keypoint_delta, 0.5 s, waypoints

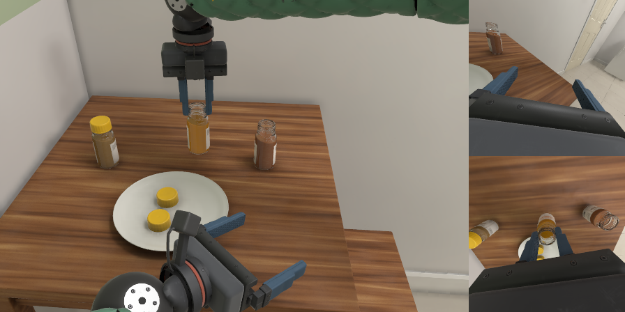R -67 386 685, 0 100 -1, 100 0 8, 32. L 47 442 396, 75 18 64, 65 0 -76, 110. Camera 1266, 1 59 81, 100 -1 0

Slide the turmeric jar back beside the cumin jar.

R474532544532500503468500498 L500500500501499501501500500
